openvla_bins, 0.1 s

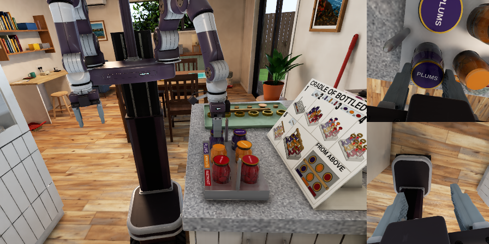R -359 -2 773, 6 90 43, -94 20 -27, 68. L 127 31 750, 7 90 43, -6 43 -90, 49. Base. Camera 480, -6 -90 -43

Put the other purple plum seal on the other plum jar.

128 128 128 128 128 128 184 128 128 128 128 128 128 124 128 128 128
